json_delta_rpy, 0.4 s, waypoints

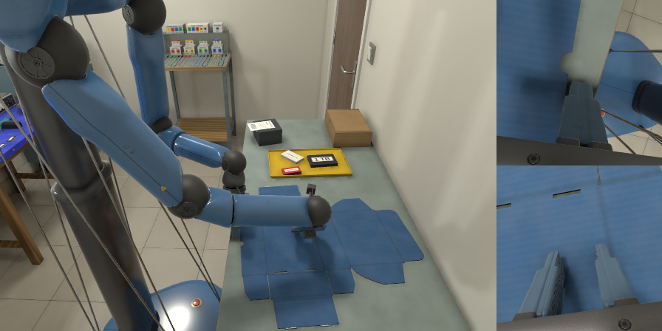R 522 30 21, -7 58 -81, 99 14 1, 34. L 314 3 16, 1 -35 -94, -99 -14 4, 0. Base. Camera 440 -715 745, -9 83 -55, 100 8 -3

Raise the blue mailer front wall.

{"right": {"position": {"x": -3.2, "y": 0.5, "z": -13.0}, "rotation": {"roll": -0.5, "pitch": 0.4, "yaw": -0.1}}, "left": {"position": {"x": 14.1, "y": 1.0, "z": 6.9}, "rotation": {"roll": 0.1, "pitch": -0.1, "yaw": 0.0}}, "base": {"forward": 0.0, "left": 0.1, "turn_left": 0.0}}
